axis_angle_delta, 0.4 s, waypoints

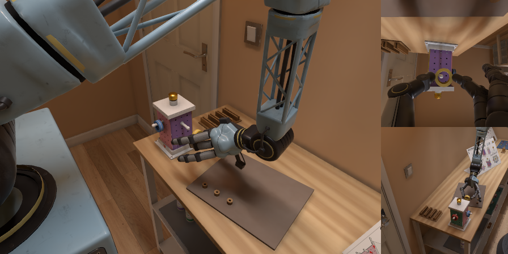R 568 232 957, -13 88 -45, -99 -14 1, 38, tips 0 -34 176, 30 95 176, 0 28 178, -30 95 176. Base. Camera 158 -308 1474, 46 68 -57, 81 -58 -3

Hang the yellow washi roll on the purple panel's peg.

position: -0.1 2.7 0.2; rotation: 0.55 0.07 -0.83 7.8; gripper: 2.4; thumb: 0.0 0.9 -0.2; index: 0.0 0.1 0.0; middle: 0.0 -1.3 -0.4; ring: 0.0 0.0 0.0
base: 0.0 0.0 0.0
